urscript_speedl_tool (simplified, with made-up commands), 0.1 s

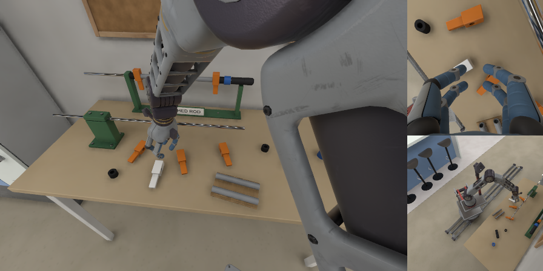R -147 457 408, -19 98 11, 59 2 80, 29, tips 18 -23 147, 18 23 147, -18 23 147, -18 -22 147. Base. Head 30 44. Camera 561, 0 69 72, 100 0 0

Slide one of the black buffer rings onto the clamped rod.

speedl(in_tool([0.154, -0.177, 0.073, 0.05, 0.16, -0.35]), a=5)
rq_move(195)
set_thumb([0.000, 0.000, 0.000])
set_index([0.000, 0.000, 0.000])
set_middle([0.000, 0.000, 0.000])
set_ring([0.000, 0.000, 0.000])
set_base([0.000, 0.000, 0.00])
set_head([0.00, 0.00])
